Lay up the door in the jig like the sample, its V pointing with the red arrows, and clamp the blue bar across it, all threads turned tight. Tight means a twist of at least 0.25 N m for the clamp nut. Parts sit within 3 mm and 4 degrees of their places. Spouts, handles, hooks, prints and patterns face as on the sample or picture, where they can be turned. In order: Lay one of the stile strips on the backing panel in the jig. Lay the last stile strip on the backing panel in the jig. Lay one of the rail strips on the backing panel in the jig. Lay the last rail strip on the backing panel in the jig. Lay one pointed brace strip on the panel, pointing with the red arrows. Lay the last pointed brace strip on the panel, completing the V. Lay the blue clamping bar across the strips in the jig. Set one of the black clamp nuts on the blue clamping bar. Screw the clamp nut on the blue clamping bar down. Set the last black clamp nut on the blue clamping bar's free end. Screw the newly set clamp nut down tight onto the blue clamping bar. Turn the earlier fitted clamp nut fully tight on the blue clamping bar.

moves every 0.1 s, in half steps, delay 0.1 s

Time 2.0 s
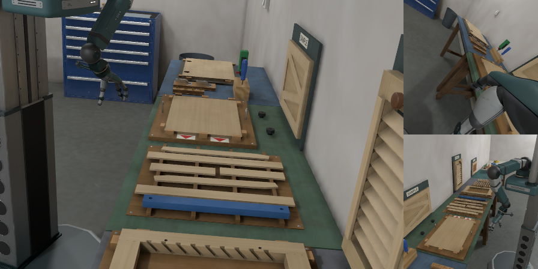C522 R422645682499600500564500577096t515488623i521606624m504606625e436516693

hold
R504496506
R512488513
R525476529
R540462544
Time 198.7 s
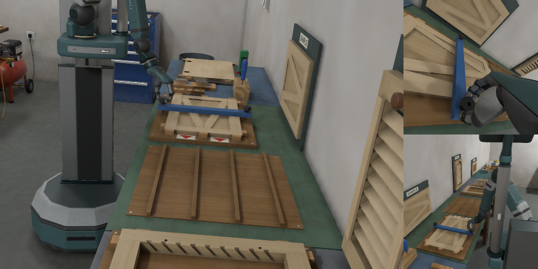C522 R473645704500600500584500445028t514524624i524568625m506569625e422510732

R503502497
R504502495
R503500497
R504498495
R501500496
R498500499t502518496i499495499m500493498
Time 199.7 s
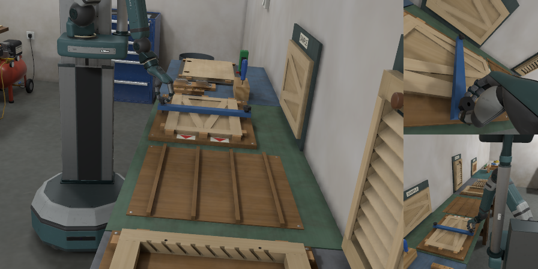C522 R473645704500600500584500445029t515524624i524567625m506568625e422510732

R500502494
R500500496
R498500499
R498502499
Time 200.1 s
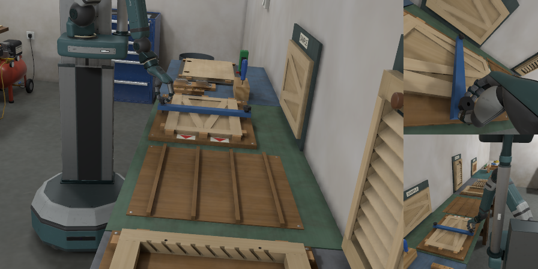C522 R473645703500600500584500445029t516524624i524568625m506568625e422510732

R500504500
hold
R499504497
hold
R499502497
R498502499
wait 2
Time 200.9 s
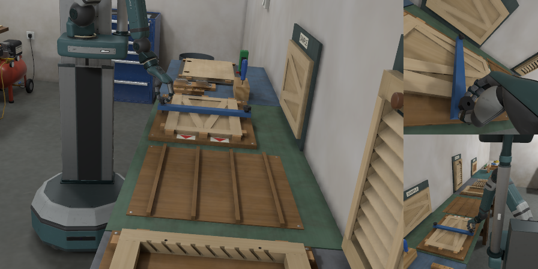C522 R473645704500600500584500445028t516525624i524568626m506568625e422510732

R498504499
Rt499517495
R496502499
hold
R498502499
R499502502
R499504502
R498506499
hold
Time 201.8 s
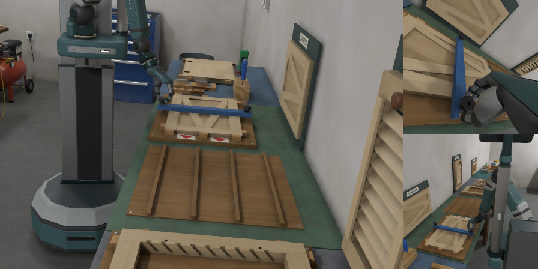C522 R473645704501600500584499445028t515525624i524569626m506569625e422510732

R496502499
R496500500
R497502501t499516496i498492498m500491497
R499504502
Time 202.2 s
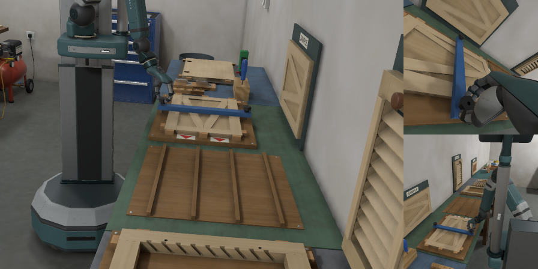C522 R473645704501600500584499445028t516526624i524569626m506569626e422509732

hold
R499506502
R497506501
R495502502
R499502502
hold
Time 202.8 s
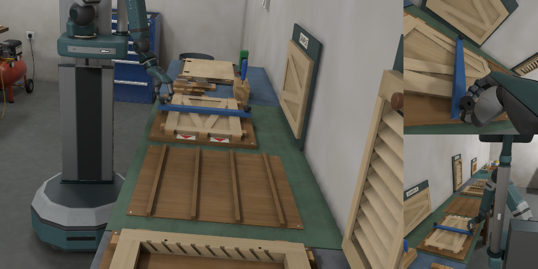C522 R473645704501600500584499445028t515526624i524569626m506569625e422509732

hold
R500504500
R499506502
R497504501
R499502502
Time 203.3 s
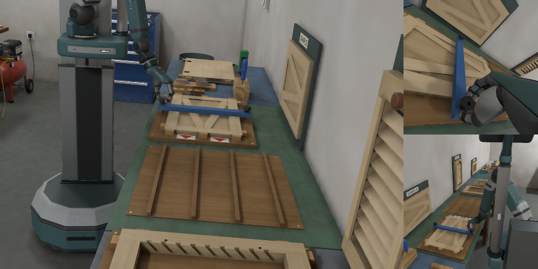C522 R473645704501600500584499445028t515525624i524569625m506569625e422510732

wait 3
R499504502
R499506502
R501504503
R500502504
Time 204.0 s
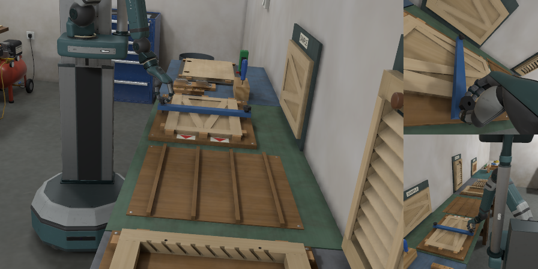C522 R473645704501600500584499445028t515525624i524569625m506569625e422510732

R499502502
hold
R499504502
hold
R499506502
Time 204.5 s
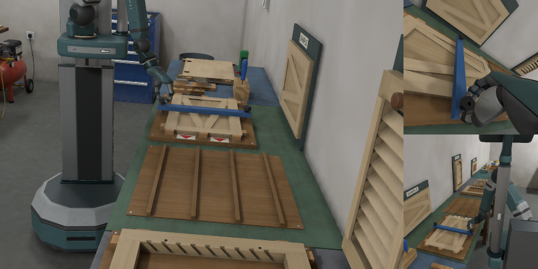C522 R473645704501600500584499445028t514525624i524569625m506569625e422510732

R501504503
R501502503
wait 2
R500502500
R500504500
hold
R502502501
R506500500
hold
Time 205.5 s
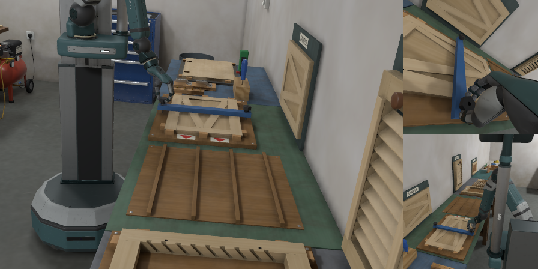C522 R473645704500600500584500445028t514525624i523568625m506569625e422510732

R505498498t502517495
R503498499
R501500498
R500502500
hold
R502504501
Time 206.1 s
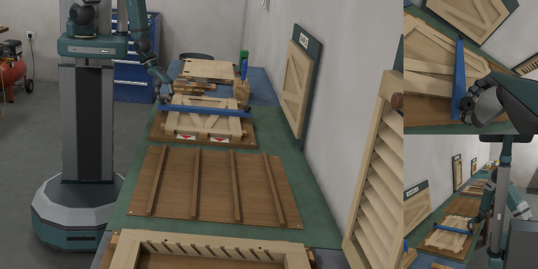C522 R474645704500600500584500445028t514524624i523567625m506568625e422510732

R503506499
R503504499
hold
R500504500
Rt502518496i500495499m500493498
hold
R500502500
R501500498
R502500494
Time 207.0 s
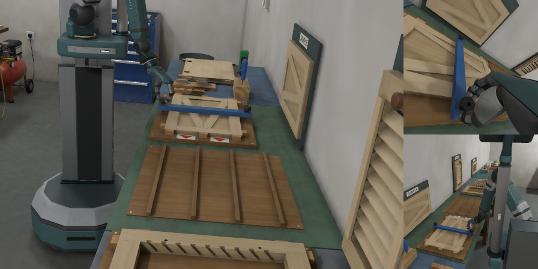C522 R473645704500600500584500445028t515524624i524567625m506568625e422510732

R504500495
R501498496
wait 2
R499500497
R501502498
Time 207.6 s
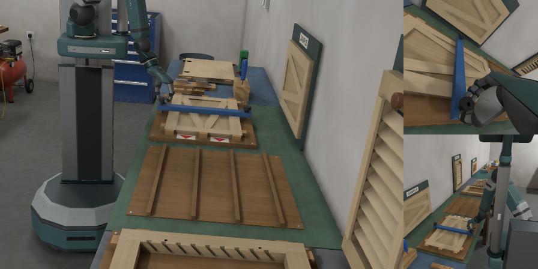C522 R473645703500600500584500445029t515524624i524567625m506568625e422510732

R501504498
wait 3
R499500497
R501496498
R501494498
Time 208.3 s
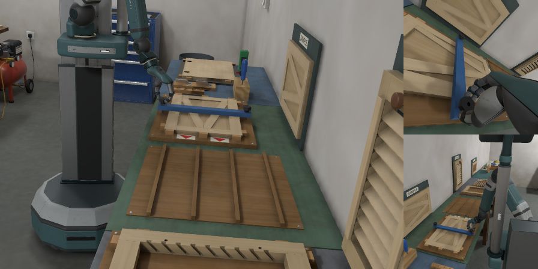C522 R473645703500600500584500445029t515524624i525568625m506568625e422510732

R501492498
R501496498
R501498498
R500502500
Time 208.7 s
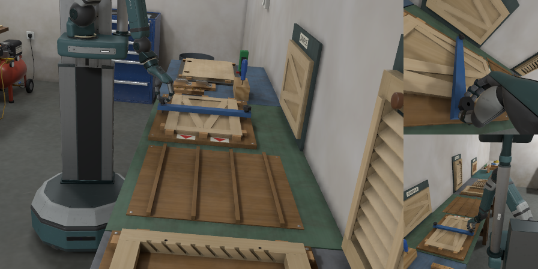C522 R473645703500600500584500445029t515524624i525568626m506569626e422509732

R500506500
R501508498
hold
R498508499
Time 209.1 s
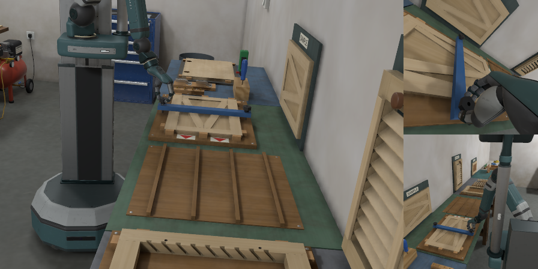C522 R473645703500600500584500445028t515524624i524568625m506568625e422510732

R497506501
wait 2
R500504500
R500500500
hold
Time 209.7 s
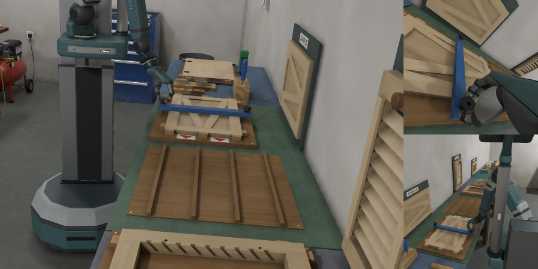C522 R473645704500600500584500445028t515525624i525568625m506569625e422510732

R499500497
R498498499
R498500499
R500502500t502517496i498493498
